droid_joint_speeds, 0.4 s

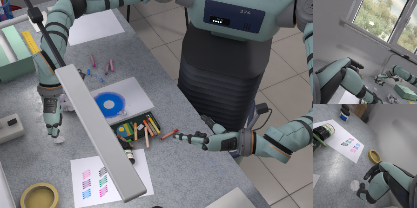R joints 71 77 -41 81 103 -77 29, 657 -396 52, -12 -3 -99, 97 21 -12, 4, tips 15 27 90, 15 52 91, 5 36 63. L joints 84 36 -34 68 140 -58 30, 660 -28 217, -44 -87 -24, -86 48 -16, 61, tips 13 11 103, 13 -89 104, 5 -37 62. Torso joints 92. Camera 1223 18 963, -62 -15 -77, -28 96 4

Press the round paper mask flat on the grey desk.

[-0.21, -0.08, 0.14, -0.15, 0.11, 0.24, -0.70, 1.00, 0.003, 0.010, -0.003, 0.003, -0.007, -0.003, 0.000, -0.001, -0.010, 0.00, 0.00, 0.00, 0.00, 0.00, 0.00, 0.00, 0.24, 0.000, 0.000, 0.000, 0.000, 0.000, 0.000, 0.000, 0.000, 0.000, 0.000]
